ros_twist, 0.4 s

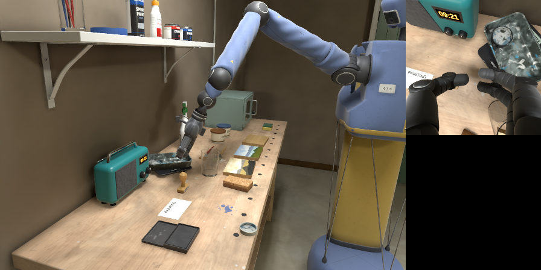R 713 -896 114, 15 -38 -91, -98 -21 -7, 16, tips 0 -20 158, 15 19 160, -15 19 160. Camera 1749 -439 547, -91 -31 -29, -33 94 2

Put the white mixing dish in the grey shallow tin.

twist: {linear: {x: 0.136, y: 0.179, z: -0.006}, angular: {x: -0.21, y: -0.11, z: 0.69}}
gripper: {position: 0.016}
thumb: {thumb_x: 0.000, thumb_y: 0.000, thumb_z: 0.000}
index: {index_x: 0.000, index_y: 0.000, index_z: 0.000}
middle: {middle_x: 0.000, middle_y: 0.000, middle_z: 0.000}
